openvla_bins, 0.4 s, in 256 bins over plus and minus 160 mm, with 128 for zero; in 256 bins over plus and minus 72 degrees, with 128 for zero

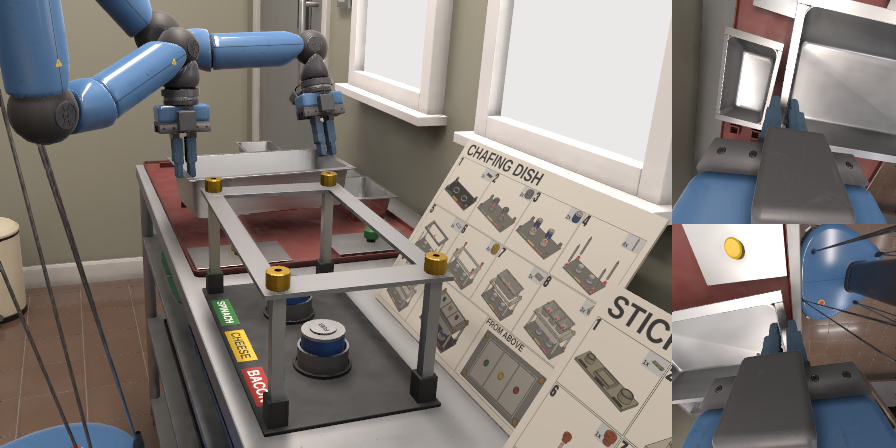R -285 -101 1328, 1 97 24, -91 11 -41, 12. L -21 -161 1531, 15 99 3, -90 15 -40, 13. Base. Camera 490, 4 -95 -32

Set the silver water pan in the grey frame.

149 129 107 129 107 121 0 107 114 145 129 107 121 0 128 128 128
